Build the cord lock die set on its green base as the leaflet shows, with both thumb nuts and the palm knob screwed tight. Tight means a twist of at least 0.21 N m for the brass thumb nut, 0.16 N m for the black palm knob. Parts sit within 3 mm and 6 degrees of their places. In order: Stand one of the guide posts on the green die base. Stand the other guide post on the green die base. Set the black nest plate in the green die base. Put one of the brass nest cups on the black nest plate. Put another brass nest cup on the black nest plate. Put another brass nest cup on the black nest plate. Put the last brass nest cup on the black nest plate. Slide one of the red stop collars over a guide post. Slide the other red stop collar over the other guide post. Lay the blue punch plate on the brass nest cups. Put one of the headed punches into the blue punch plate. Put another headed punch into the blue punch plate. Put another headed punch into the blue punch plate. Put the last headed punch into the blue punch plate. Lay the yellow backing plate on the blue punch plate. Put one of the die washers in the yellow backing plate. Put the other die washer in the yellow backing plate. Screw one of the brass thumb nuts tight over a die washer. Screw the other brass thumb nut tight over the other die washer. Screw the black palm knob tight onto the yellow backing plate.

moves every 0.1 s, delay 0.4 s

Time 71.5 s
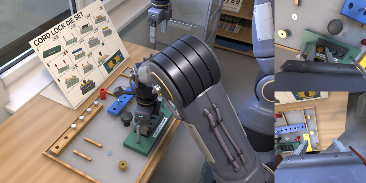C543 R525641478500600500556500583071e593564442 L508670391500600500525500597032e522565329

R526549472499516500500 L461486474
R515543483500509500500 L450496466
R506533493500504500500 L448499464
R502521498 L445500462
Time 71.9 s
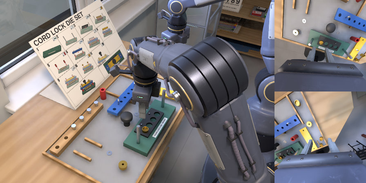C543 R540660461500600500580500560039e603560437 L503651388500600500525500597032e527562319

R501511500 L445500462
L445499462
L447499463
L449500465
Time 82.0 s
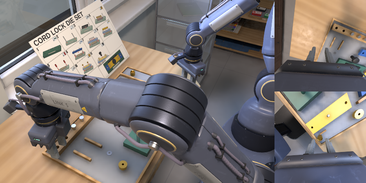C543 R552676448500600500447500585035e606561439 L448650351500600500525500597032e513570311

R500505499
R500511499
R500514499
R500512499
R501507500
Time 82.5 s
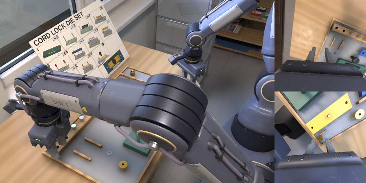C543 R552677448500600500447500585035e605561440 L448650351500600500525500597032e513570311

R501503500
hold
hold
R501500500500500500465
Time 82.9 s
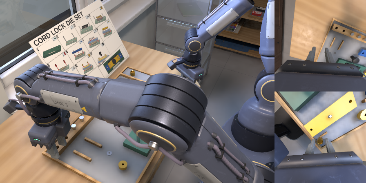C543 R551682447500600500447500585035e601563442 L448650351500600500525500597032e513570311

hold
hold
hold
hold
hold
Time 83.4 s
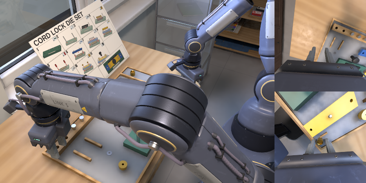C543 R551682448500600500448500585027e601563442 L448650351500600500525500597032e513570311

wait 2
R501494499
R500486499
R499469499
R498455496500498500500
R490444486500494500500
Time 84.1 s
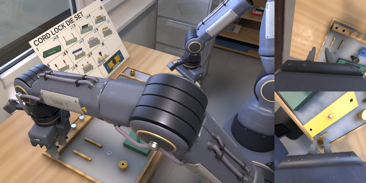C543 R551682447500600500448500585021e601563442 L448650351500600500525500597032e513570311

R481444475500489500500
R470454464500485500500
R464469456500481500500
R461485452500479500500
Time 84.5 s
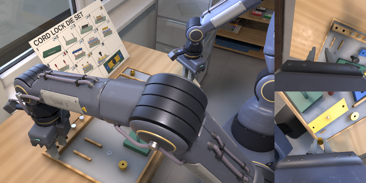C543 R549665445500600500445500583021e612559436 L449650351500600500525500597032e513570311

R460496451500479500500
R461506452499480500500
R462513452499480500500
R468524460500483501500
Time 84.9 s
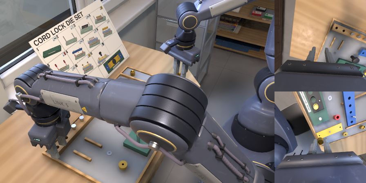C543 R535650428500600501425499566021e606559435 L448650351500600500525500597032e512570311

R475533469500487501500
R486536483499492501500
R495532493
R500521499
